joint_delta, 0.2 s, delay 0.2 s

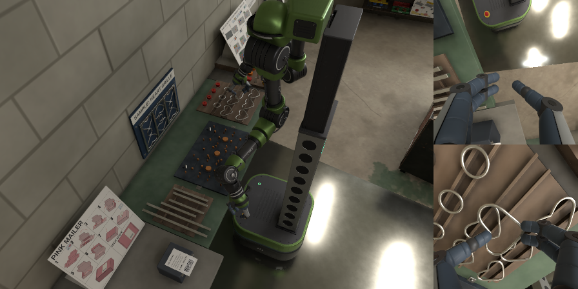R joints 31 -8 84 41 -70 90, 391 -328 854, 0 -1 -100, -69 -73 0, 43, tips 0 -30 129, 12 30 130, -12 30 130. L joints 76 -22 106 -40 -82 -91, 71 471 920, 0 0 -100, -94 34 0, 22, tips 0 20 146, 12 -19 147, -12 -19 147. Torso joints 833. Base. Camera -177 1124 2211, 30 -57 -76, -91 -42 -4

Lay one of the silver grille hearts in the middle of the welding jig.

R389517484445272227485t500510496i500492497m500492497 L500500500500500500501t500500500i500500500m500500500 B500500500
